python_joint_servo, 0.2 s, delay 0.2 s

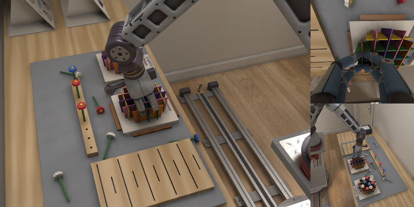R joints 36 36 103 -13 51 63, 660 -339 83, -24 -5 -97, 2 -100 5, 1, tips 19 -8 147, 18 9 147, -18 8 146, -18 -7 146. Torso joints 438. Base. Camera 862 333 777, -23 -68 -70, -95 32 0
arm.servo_j([0.626, 0.631, 1.802, -0.235, 0.895, 1.100])
arm.gripper.move(0.001)
arm.move_thumb(0.019, -0.008, 0.147)
arm.move_index(0.018, 0.009, 0.147)
arm.move_middle(-0.018, 0.008, 0.146)
arm.move_ring(-0.018, -0.007, 0.146)
torso.move(0.438)
base.move(0.000, 0.000, 0.000)

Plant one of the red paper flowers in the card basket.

arm.gripper.move(0.012)
arm.move_thumb(0.019, -0.014, 0.146)
arm.move_index(0.018, 0.014, 0.146)
arm.move_middle(-0.018, 0.013, 0.147)
arm.move_ring(-0.018, -0.013, 0.147)
